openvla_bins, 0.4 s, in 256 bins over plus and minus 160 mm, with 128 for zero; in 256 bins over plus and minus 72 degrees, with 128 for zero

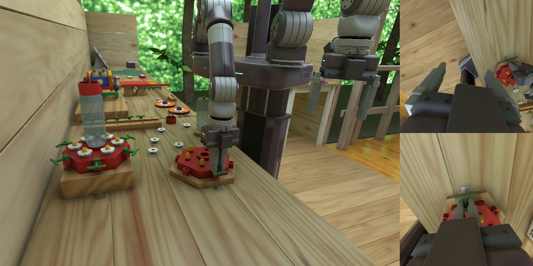R 50 97 688, -4 93 37, -93 10 -35, 13. L 308 -49 537, -4 93 36, -98 -11 18, 94. Base. Camera 405, 4 -93 -37

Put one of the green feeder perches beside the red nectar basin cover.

128 138 132 128 128 128 1 128 128 128 128 128 128 255 128 128 128
